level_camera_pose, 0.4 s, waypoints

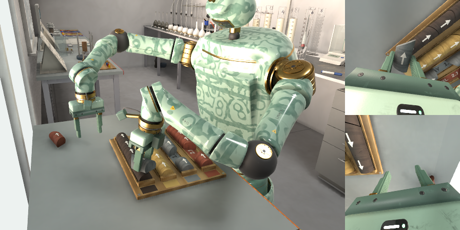R -293 451 905, 0 100 -1, -83 0 -56, 66. L -77 440 688, -19 98 8, 47 2 88, 41. Base. Camera 526, 1 39 92, 100 -2 0
R427613476500600499417500444066 L481610422481598508547502588041 B500500500

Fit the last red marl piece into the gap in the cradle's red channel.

R401613486500600499420499439066 L500611446488598516582500557033
